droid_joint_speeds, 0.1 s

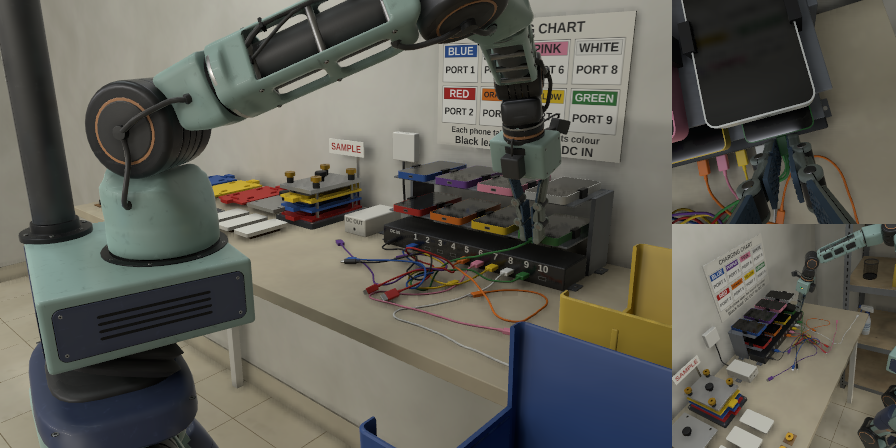R joints 44 66 68 90 -71 53 26, 659 -9 106, 29 10 -95, 25 -97 -2, 11. Torso joints 388. Base. Camera -118 -689 417, 47 84 -28, 87 -50 -3

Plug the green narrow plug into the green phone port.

[0.00, 0.00, 0.00, 0.00, 0.00, 0.00, 0.00, 1.00, 0.000, 0.000, 0.000, 0.00]
